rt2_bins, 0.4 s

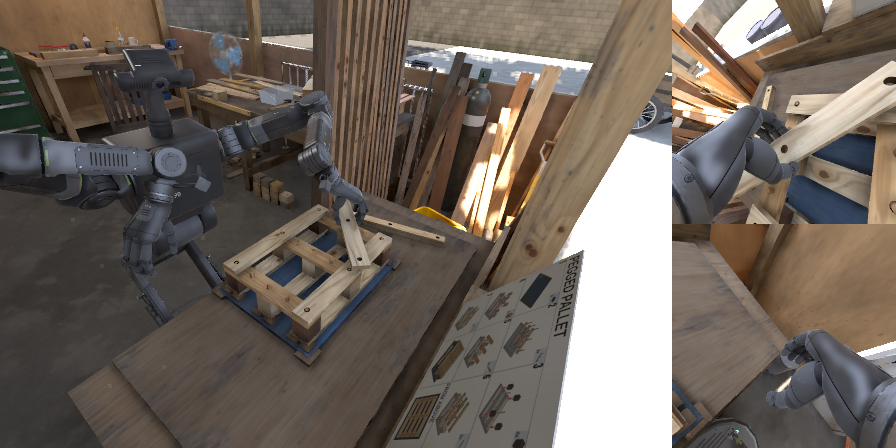R 346 -225 210, 0 0 -100, 37 -93 0, 62, tips 15 8 125, 21 85 126, 4 85 126, -12 85 122, -27 88 109. L 546 242 168, 0 1 -100, -71 -70 0, 45, tips 15 -17 124, 21 -77 125, 4 -77 125, -13 -77 121, -28 -74 109. Base. Camera 980 -443 726, -47 67 -58, 80 60 5

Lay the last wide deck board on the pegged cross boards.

0 128 128 128 128 128 128 89 128 128 128 128 128 128 128 128 128 128 128 128 128 128 128 122 86 128 128 128 68 176 128 128 128 128 128 128 128 128 128 128 128 128 128 128 128 128 128 128
